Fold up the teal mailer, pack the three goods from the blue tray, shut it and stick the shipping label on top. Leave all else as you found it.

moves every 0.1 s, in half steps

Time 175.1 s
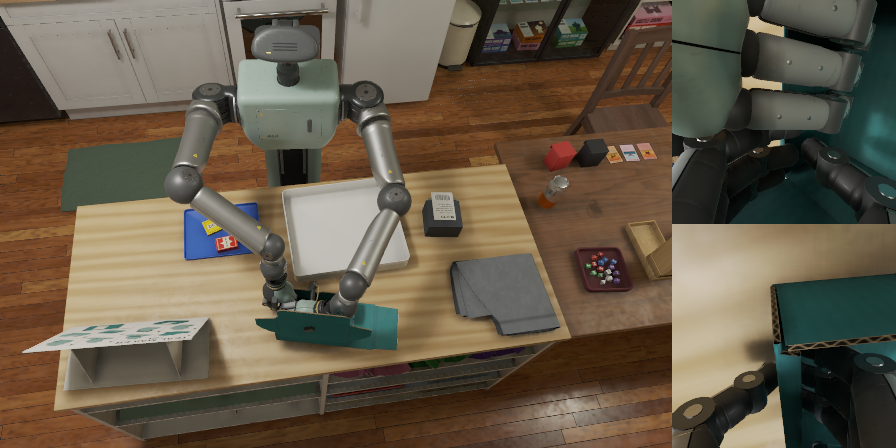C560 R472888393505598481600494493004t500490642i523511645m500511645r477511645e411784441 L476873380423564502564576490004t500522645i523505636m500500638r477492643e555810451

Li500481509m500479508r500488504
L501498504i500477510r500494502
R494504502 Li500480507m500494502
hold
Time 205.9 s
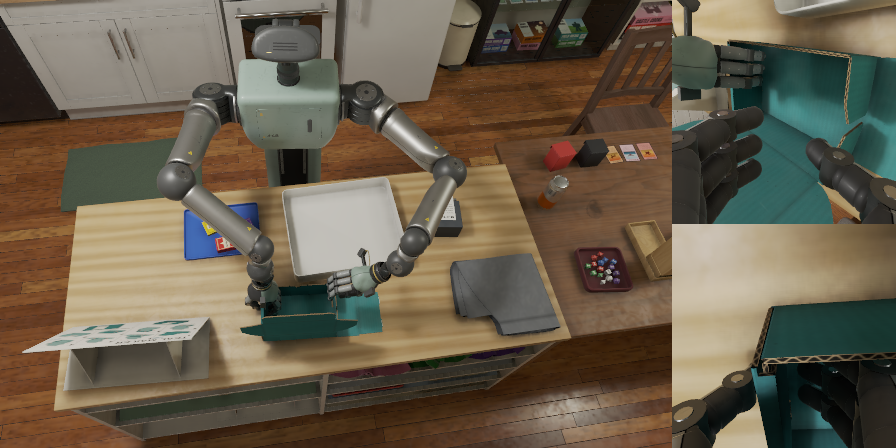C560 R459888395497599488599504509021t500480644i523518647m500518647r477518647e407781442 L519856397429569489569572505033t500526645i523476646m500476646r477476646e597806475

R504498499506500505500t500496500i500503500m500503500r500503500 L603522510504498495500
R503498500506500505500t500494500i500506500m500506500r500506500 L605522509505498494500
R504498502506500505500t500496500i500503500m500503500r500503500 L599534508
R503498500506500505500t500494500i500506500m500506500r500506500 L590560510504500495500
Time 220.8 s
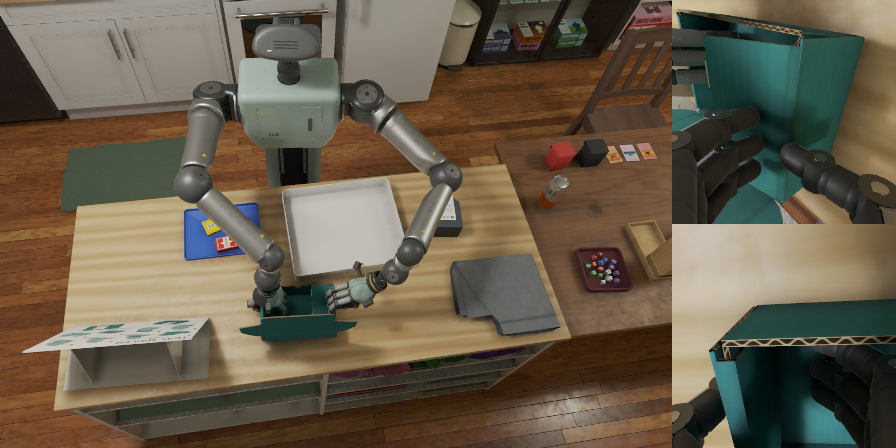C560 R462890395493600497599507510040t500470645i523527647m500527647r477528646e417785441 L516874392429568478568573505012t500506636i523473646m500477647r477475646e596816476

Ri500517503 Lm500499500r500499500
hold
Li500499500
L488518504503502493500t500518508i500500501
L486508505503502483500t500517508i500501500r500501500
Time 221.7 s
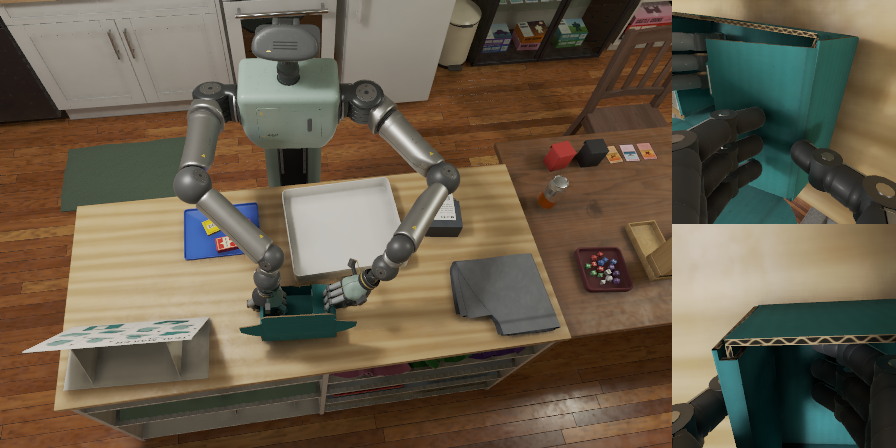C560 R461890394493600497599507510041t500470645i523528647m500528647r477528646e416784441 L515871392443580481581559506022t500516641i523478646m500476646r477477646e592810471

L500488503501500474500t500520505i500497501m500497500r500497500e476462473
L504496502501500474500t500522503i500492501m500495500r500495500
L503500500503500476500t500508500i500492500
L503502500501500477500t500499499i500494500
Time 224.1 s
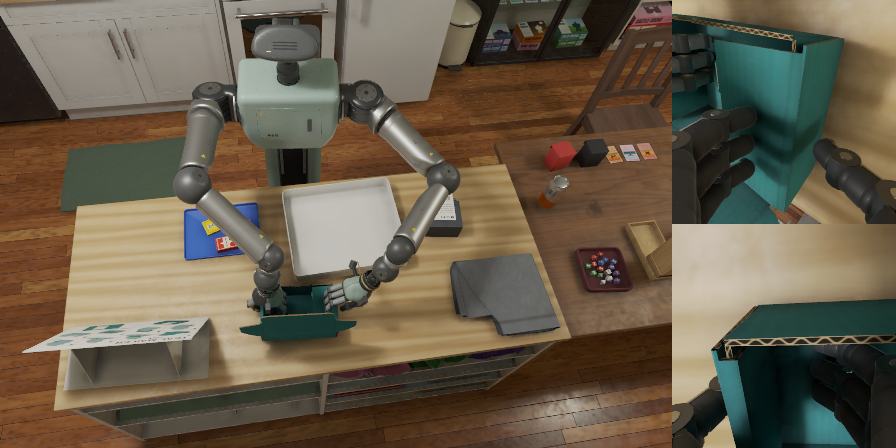C560 R462890394493600497599507510040t500470645i523528646m500528647r477528646e417784441 L516875393443580481580559506044t500532645i523471647m500470647r477470646e593811472

L497504500500500503500t500499500i500504499m500501500r500501500
L496506501499500506500t500495500i500501500m500505500r500504500
L493506500499500508500
L493506500499500508500t500495500m500505500r500504500
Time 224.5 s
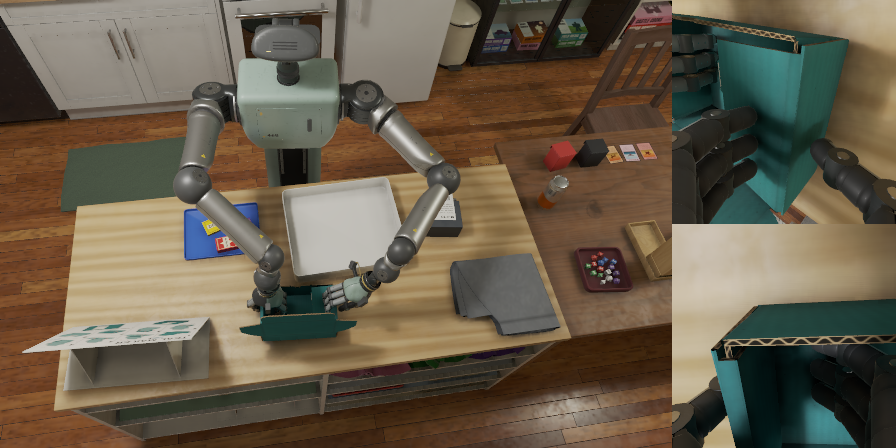C560 R462890394493600497599507510040t500470645i523528646m500528647r477528646e417784441 L515876393439577480578563506038t500529645i523471647m500473647r477473646e594813473

L493506500500500507500t500498500i500502500m500501500r500501500
L491506501t500497499i500504499m500501499
L490506503500500490500
L488508504501500474500
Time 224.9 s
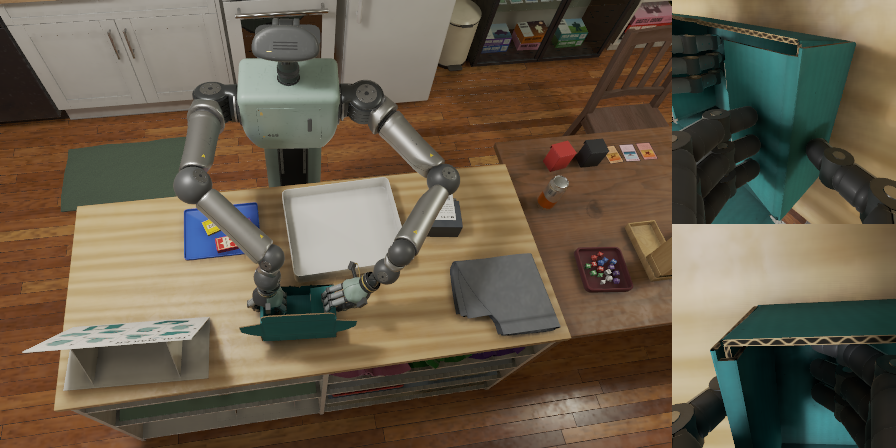C560 R462890394493600497599507510040t500470645i523528646m500528647r477528646e417784441 L514877393439577480577563507034t500526644i523472646m500474646r477474646e593814472

L488508504501500467500t500496499i500505500m500503500r500502500
Rm500501500 L489508505502500464500i500504500
L489508508502500464500
L489510508502500464500i500503500r500502500
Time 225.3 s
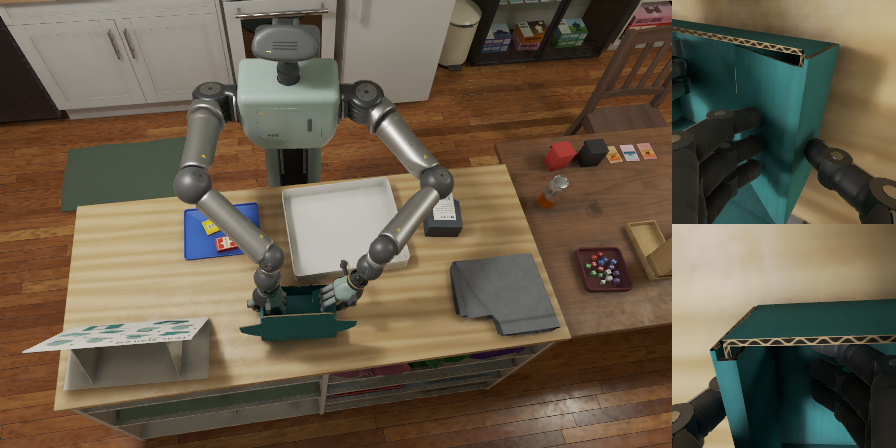C560 R462890394493600497599507510040t500470645i523528646m500528646r477528646e417784441 L513878394460590481591542508030t500524644i523474646m500476646r477476646e586808465

L488512511500500466500t500497500
L489512513500500466500m500501500e447474464
L490514517500500466500t500496500e446462465
L493514517500500466500e444462469
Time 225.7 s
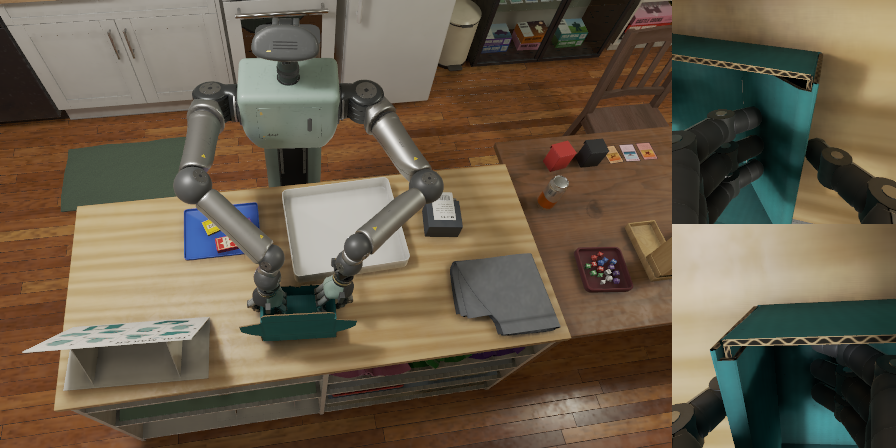C560 R462890394493600497599507510040t500470645i523528646m500528646r477528646e417784441 L512881396484597481598518508030t500525644i523475646m500477646r477477646e576802458

L497516517500500468500e450464474
L502514516499500474500t500494499i500504500m500503500r500502500e460468482
L506510513497500490500t500494498i500505499m500504499r500503499e487476495
L507506507498500504500t500493498i500506499m500505499r500504499e515490507
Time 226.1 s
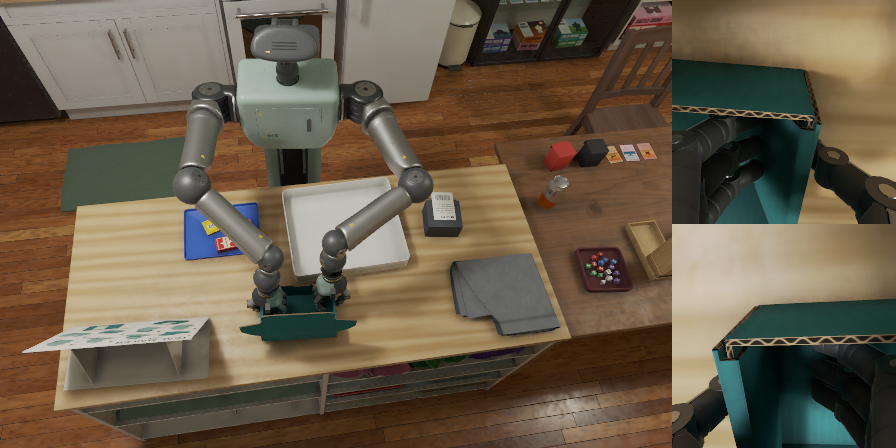C560 R461890394493600497599507510041t500470645i523529646m500528646r477528646e417784441 L512884399500598480600502508026t500521644i523476647m500478646r477479646e569795455

L509504506500500510500t500493498i500507499m500505499r500504499
L509502506500500510500m500506499
L509502506500500510500t500494498i500507498m500507499r500504499
Rm500499500 L509502506499500513500t500494498i500507498r500505499
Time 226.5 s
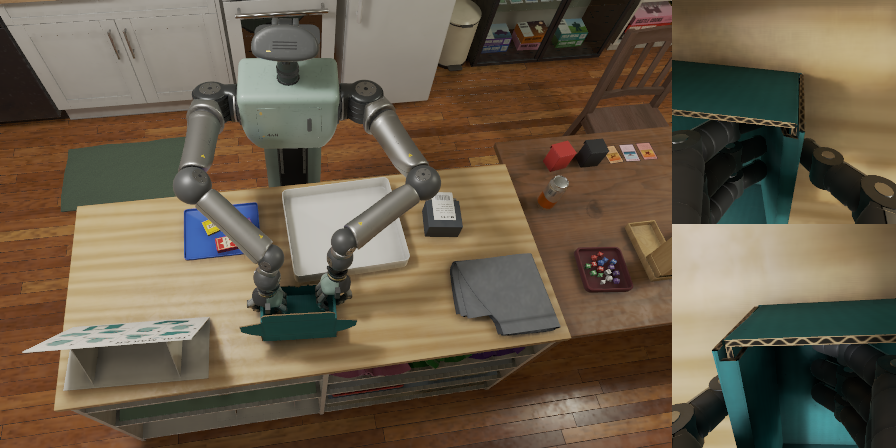C560 R461890394493600497599507510041t500470645i523529646m500528646r477528646e417784441 L514884400493598479599509508019t500517643i523479646m500480646r477481645e575796458

Ri500514504 L508502504499500513500t500494498i500508498m500508498r500506499
L507500503500500510500t500494498i500508498m500508498r500506499
L506498501500500510500t500493498i500509498m500509497r500507498
L506498501500500510500t500492498m500510498r500508498
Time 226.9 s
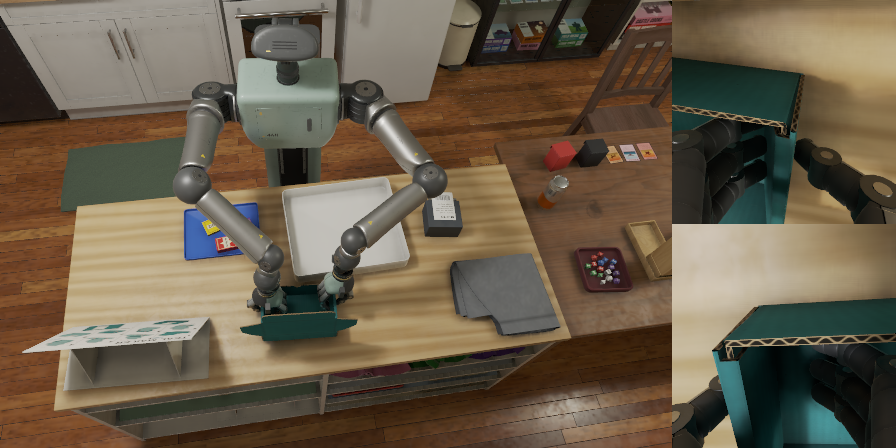C560 R462890395493600497599507510040t500470645i523528647m500527646r477528646e417784441 L514884400485597479598517508017t500515642i523480646m500481646r477482646e580798461

L506496501501500512500t500491497i500510497m500510497
L506496501500500510500t500491497m500511497r500509497
L506496501500500507500t500489496i500511497m500512496r500511497
Lt500488496m500512496
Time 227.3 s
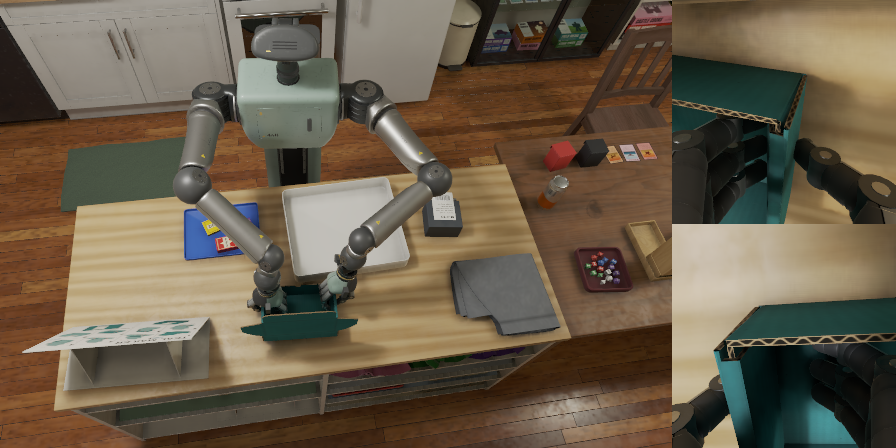C560 R462890395493600497599507510040t500470645i523529647m500527646r477528646e417784441 L514884400479595479597523508016t500515643i523481646m500482647r477482646e583799463

Ri500513503 L502496499498500501500t500487495i500512496m500513495r500511496
hold
Lt500486494m500513495r500512495
Ri500512503
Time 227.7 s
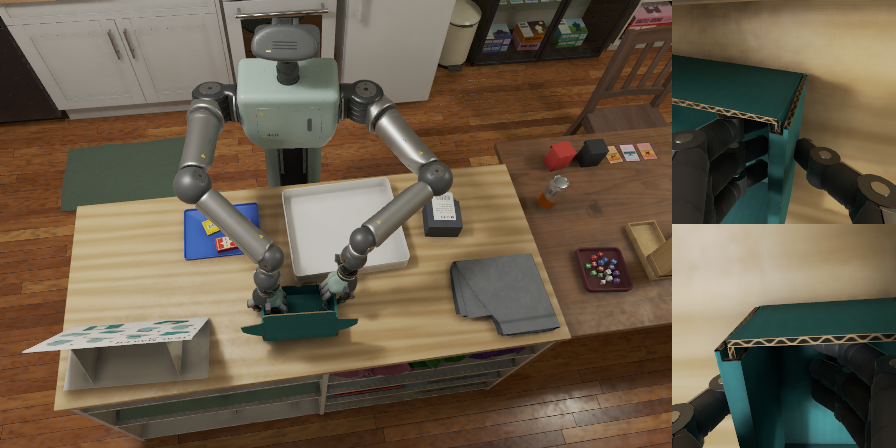C560 R462890395493600497599507510040t500470645i523529647m500527646r477528646e417784441 L514884400478595478597524508015t500515643i523481647m500482646r477483646e584799463

L503496498501500504500t500484493i500513495m500514495r500512495
L504494499499500513500
L504492499498498521500
L504492499497498524500t500482492i500513495m500515494r500513495
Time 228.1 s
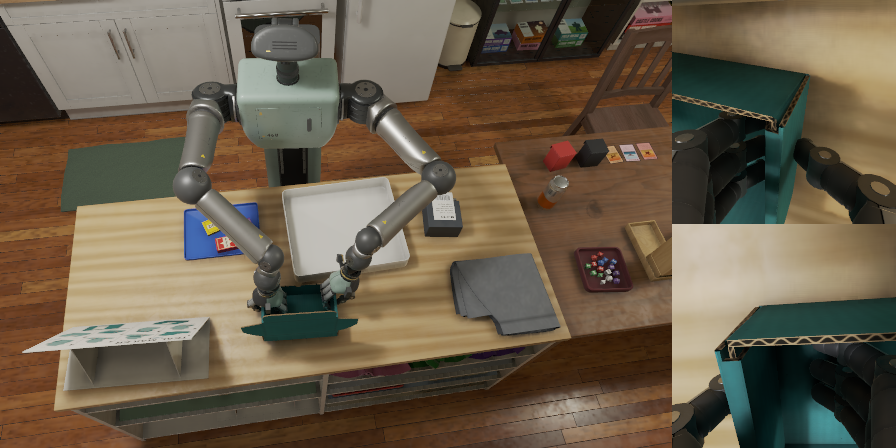C560 R462890395493600497599507510040t500470645i523529647m500527646r477528646e417784441 L515883401471593478595531508014t500515643i523482646m500483646r477483646e588801466

Ri500511503 L504490499498500521500
Lt500481491i500513495m500515494r500515494
Lt500480491i500513495m500516494r500516494
hold
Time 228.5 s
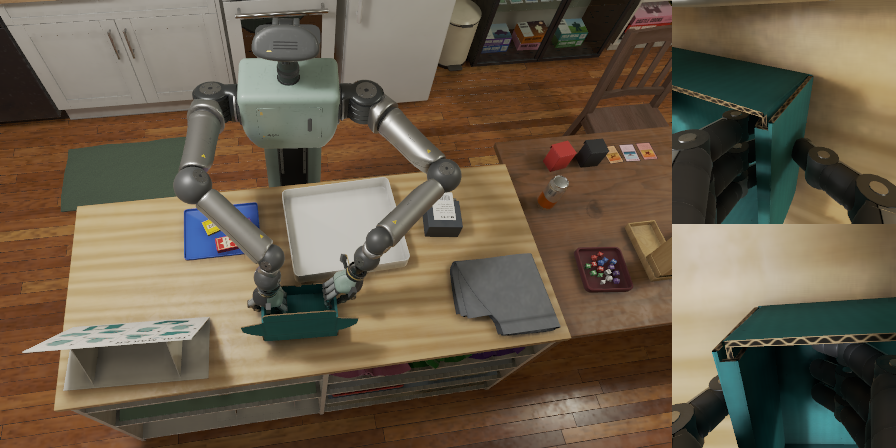C560 R462890395493600497599507510040t500470645i523529647m500527646r477528646e417784441 L515883401463590478592539508011t500514643i523485646m500485646r477485646e591803469

L500492497
hold
Ri500511503
hold
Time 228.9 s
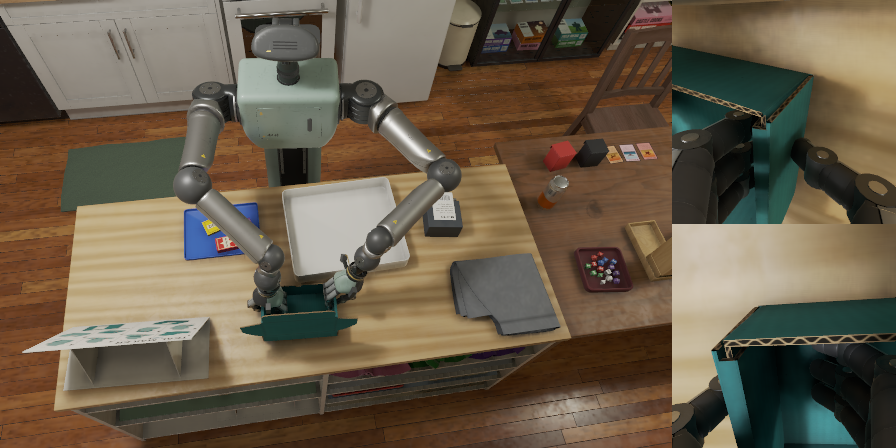C560 R462890395493600497599507510040t500470645i523528647m500527646r477528646e417784441 L515883400463590478592540507009t500513643i523487645m500486646r477486646e592803469

hold
hold
hold
L497502500499500488500
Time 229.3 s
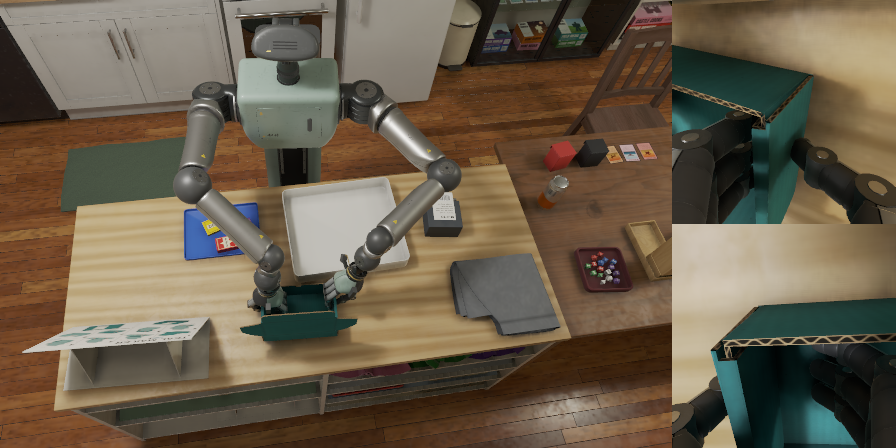C560 R462890394493600497599507510040t500470645i523528647m500527646r477528646e417784441 L515883400464590477592539507009t500513643i523487645m500487646r477486646e592803469

L496510501501500474500i500508497r500514494
Ri500510503 L494512502502500469500t500480490i500509497m500514494r500515494
L494516502504500468500e440476457
L494522502504498468500
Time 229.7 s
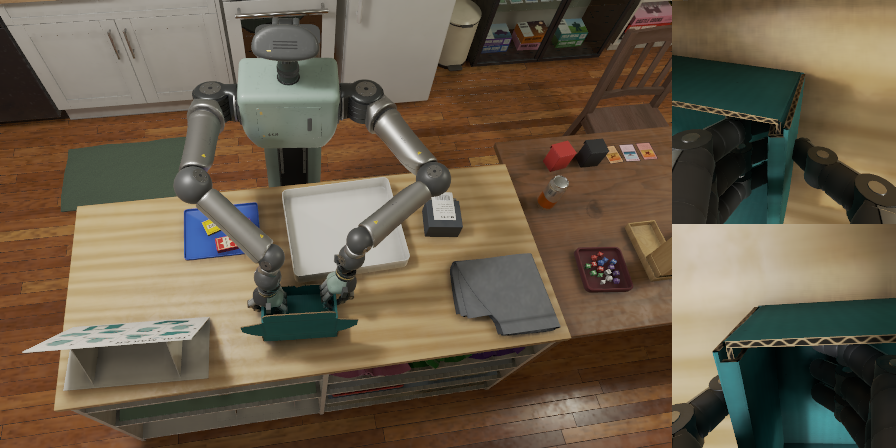C560 R462890395493600497599507510040t500470645i523528647m500527646r477528646e417784441 L515884400484596478598518508008t500513643i523488645m500488645r477488644e582798462

L496524501504498468500
L497524502504500478500t500478488i500511496m500511496r500510496
L500524503
hold
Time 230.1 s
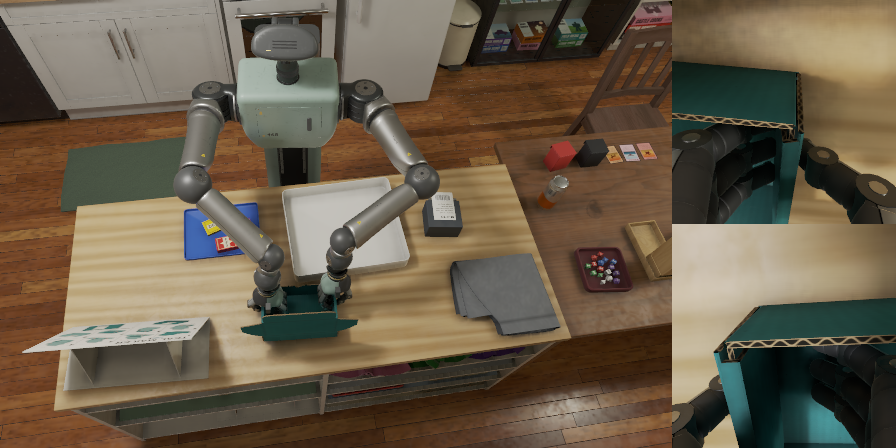C560 R462890395493600497599507510040t500470645i523529647m500527646r477528646e417785441 L514884400496598479600506508008t500514643i523488644m500489644r477489644e573795457

hold
hold
L500524503503500498500t500480490i500509497m500509497r500508498
Ri500509502 L500524503504500495500t500483492i500507498m500507498r500506499
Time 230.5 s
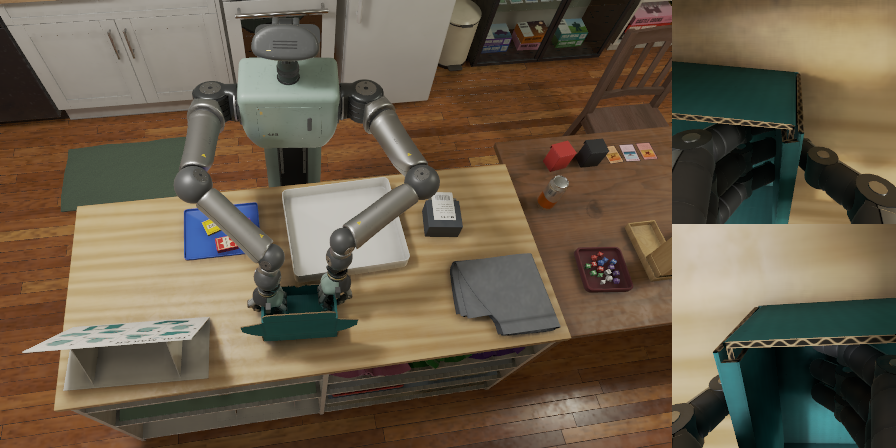C560 R462890395493600497599507510040t500470645i523529647m500527646r477528646e417785441 L514884400497598479600505508008t500514643i523488644m500489644r477489644e573795457

L500526503503500493500t500486494i500505499m500505499r500504500
L500526503503500493500t500488496i500504500m500504500r500503500
L500526503503500493500t500490497m500504500
Ri500508503 Lt500491497i500504499m500504499r500503499
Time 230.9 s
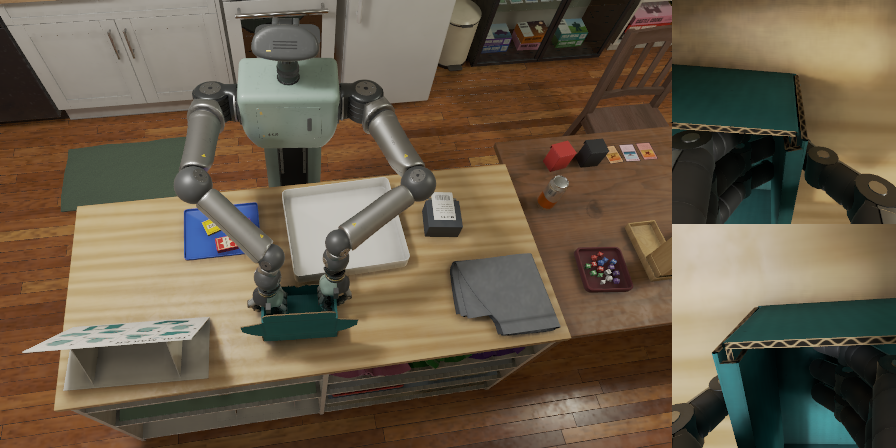C560 R462890394493600497599507510040t500470645i523529646m500527646r477528646e417785441 L514886400501598479600501509009t500514643i523486646m500487646r477487645e570795455

Rm500501500 L498520504t500492497
Li500504499m500504499r500503499
Lt500492497
Lt500493497i500503499m500503499r500502500
Ri500508504m500501501 Lt500490497i500505499m500505499r500503500
L501512504502502503500t500482492i500509497m500509497r500508498
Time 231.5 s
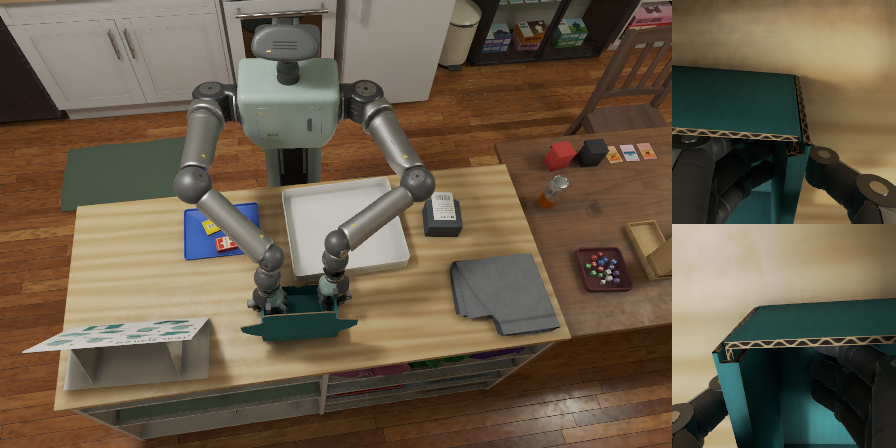C560 R462890394493600497599507510040t500470645i523529646m500528647r477528646e417785441 L514886400501598479600501508009t500514643i523486646m500487646r477487646e570796455

L501508504501502509500t500477489i500512496m500512496r500511496
L501506504500500514500t500477488i500512495m500512495
Ri500508503 L498504504500500517500t500479489i500511496m500511496r500511496
L498500504499500520500r500511495
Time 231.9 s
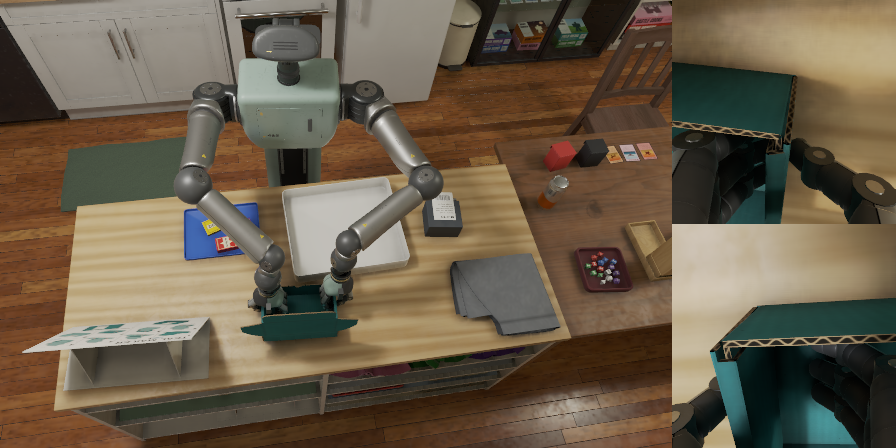C560 R462890394493600497599507510039t500470645i523528647m500527647r477528646e417784441 L515886400491597479599511508004t500510642i523489645m500489645r477489646e576797458

Rm500502500 L498498504500500524500r500512495
L498498504498500528500m500512495
L498496504498502528500
L498494504498502528500
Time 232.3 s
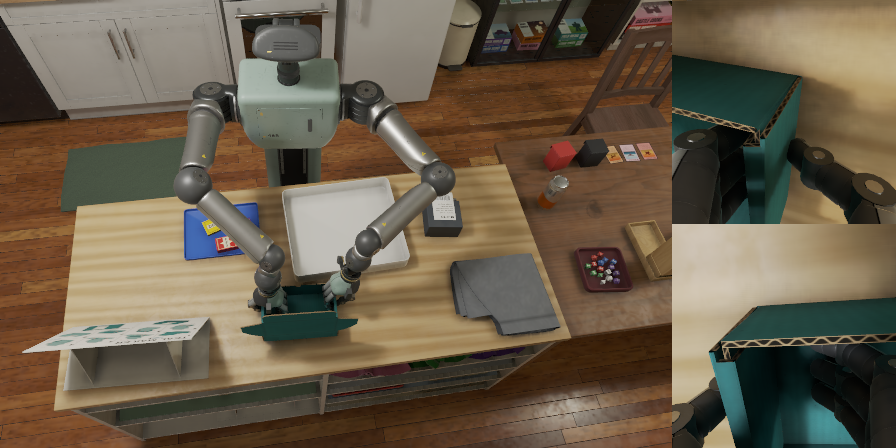C560 R462890395493600497599507510040t500470645i523527647m500528647r477528646e417784441 L516886400472593478595530508003t500510642i523490646m500489646r477488646e586801465

L498492501498500528500
L497494502498500518500t500481490m500513494r500514493
hold
hold
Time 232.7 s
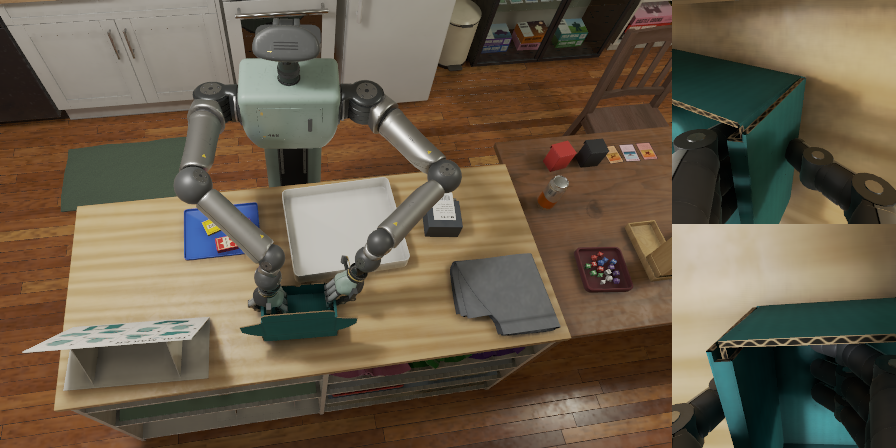C560 R462890395493600497599507510040t500470645i523527646m500528647r477528646e416784441 L516885400463590477592540507003t500509641i523489646m500488646r477487647e592804470

L493500500502498486500t500482492r500516493
L490502500502498472500
Ri500510503 L488502501503500466500e439472452
L488504501505500465500e429470452
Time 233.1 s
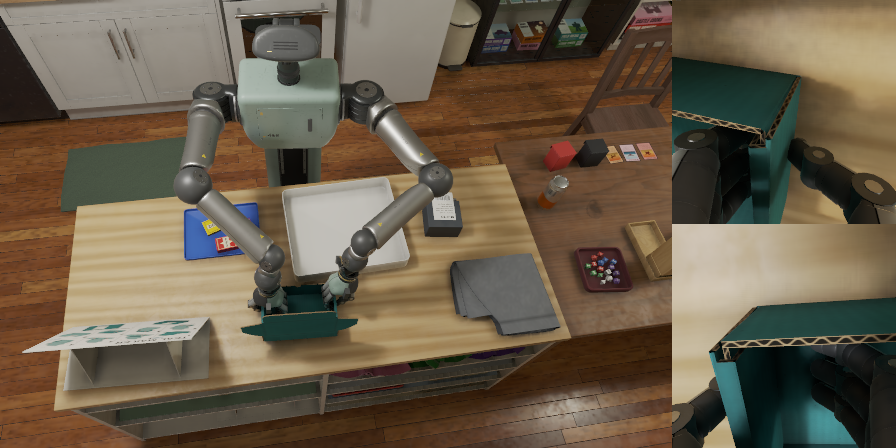C560 R462890395493600497599507510040t500470645i523528647m500528647r477528646e417784441 L515886400481596479598521508004t500510643i523490646m500489646r477489646e584800463

L491508501503500463500
L491512501503500466500t500480490r500513494
L491516501503500466500e416478461
Rm500499500 L493518500504500468500e414478465
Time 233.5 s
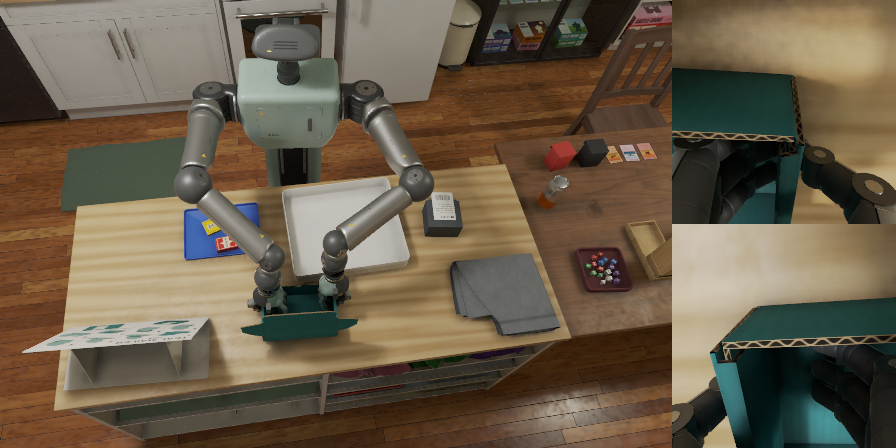C560 R462890395493600497599507510041t500470645i523528647m500528647r477528646e417784441 L514886400506598480600496508004t500511643i523490645m500490645r477491645e568794455

L494518502502500479500t500479489m500511495r500510495e441488478
hold
L498518501t500478487m500509496r500508496
hold
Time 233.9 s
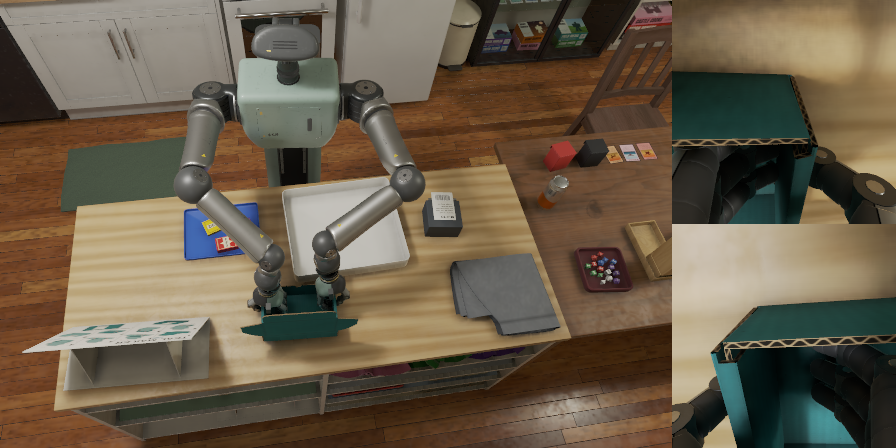C560 R462890395493600497599507510040t500470645i523528647m500528647r477528646e417785441 L514887400511597481599490508004t500512643i523490645m500491644r477491644e562792452

R497512502t500501500i500504502m500499500r500498500
R491480501t500502500i500500501r500499500 L500514503502500506500t500479489i500509497m500508497r500507497
R488440501t500505499i500497499m500497499r500497499e494456509 L501512502501500512500
R493402500t500509498i500492498m500495499r500496499e493436515 L502510503499500516500t500480490i500508497
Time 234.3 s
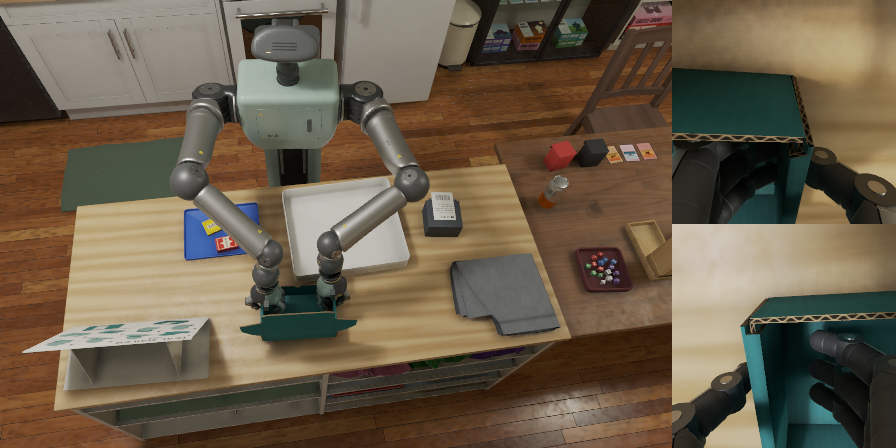C560 R460882394492600496599508510035t500473644i523527647m500526646r477526646e415780442 L514887400505598481600496508004t500512643i523490645m500491644r477491644e565792453

R500394503499500498500t500511497i500492498m500494499r500494499e493438517 L503508505499500516500
R519408499500500486500t500500501i500498501m500499501r500499501 L503506505500502517500
R540430491501498470500t500500502i500497501m500497501r500497501 L503504505499502516500t500482491
R562458483502498452500t500501502i500497501m500496501r500497501 L502502506500500510500t500482492
